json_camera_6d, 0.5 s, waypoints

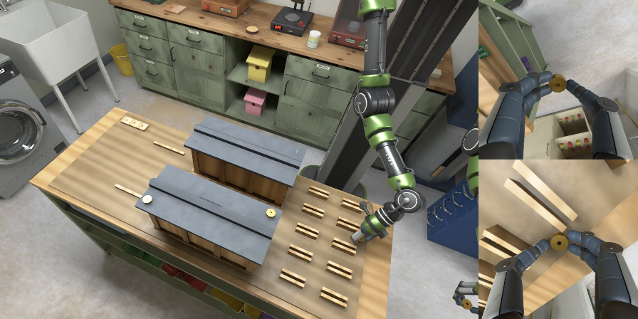R 439 283 955, -4 62 79, 93 -26 25, 28, tips 0 -23 145, 12 23 146, -12 23 146. L 676 427 783, -2 63 78, 65 60 -46, 18, tips 0 19 145, 12 -17 146, -12 -16 146. Base. Camera 936, 4 -62 -78
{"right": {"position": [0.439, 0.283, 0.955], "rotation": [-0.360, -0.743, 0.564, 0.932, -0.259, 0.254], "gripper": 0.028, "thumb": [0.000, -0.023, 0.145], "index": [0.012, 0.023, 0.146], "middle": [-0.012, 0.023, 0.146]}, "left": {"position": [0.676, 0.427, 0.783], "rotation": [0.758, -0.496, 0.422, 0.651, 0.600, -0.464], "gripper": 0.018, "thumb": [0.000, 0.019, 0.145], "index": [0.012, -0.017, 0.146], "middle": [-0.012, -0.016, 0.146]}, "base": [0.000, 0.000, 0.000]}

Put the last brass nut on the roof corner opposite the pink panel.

{"right": {"position": [0.439, 0.286, 0.959], "rotation": [-0.360, -0.742, 0.566, 0.932, -0.259, 0.253], "gripper": 0.022, "thumb": [0.000, -0.019, 0.145], "index": [0.012, 0.018, 0.147], "middle": [-0.012, 0.019, 0.147]}, "left": {"position": [0.676, 0.427, 0.782], "rotation": [0.758, -0.496, 0.422, 0.651, 0.600, -0.465], "gripper": 0.004, "thumb": [0.000, 0.014, 0.143], "index": [0.012, -0.012, 0.144], "middle": [-0.012, -0.012, 0.144]}, "base": [0.000, 0.000, 0.000]}
